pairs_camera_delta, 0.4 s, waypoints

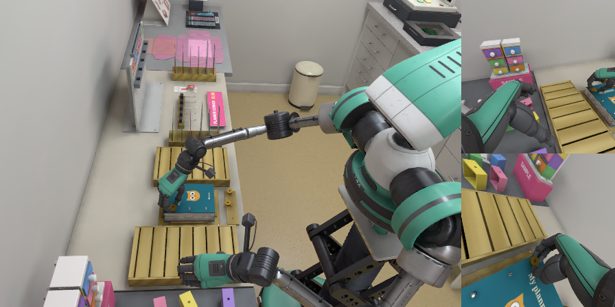R -197 176 1244, -8 74 67, -73 41 -54, 14, tips 14 34 124, 24 66 125, 6 59 125, -10 41 58, -22 40 52. L -65 278 940, -17 26 95, 98 -4 18, 96, tips 15 12 123, 21 -106 124, 4 -106 125, -13 -107 122, -28 -104 102. Base. Camera 1001, 9 -75 -65

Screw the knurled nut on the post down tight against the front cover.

R: position x=-1 y=+3 z=-1 rotation rx=-4.4 ry=+36.6 rz=+32.3 grip=-13 thumb thumb_x=+4 thumb_y=+14 thumb_z=-5 index index_x=-1 index_y=-7 index_z=-2 middle middle_x=+0 middle_y=-5 middle_z=-2 ring ring_x=-1 ring_y=+1 ring_z=-2 little little_x=+0 little_y=+0 little_z=-1 | L: position x=+0 y=+0 z=-1 | base forward=+0 left=+0 turn_left=+0.0
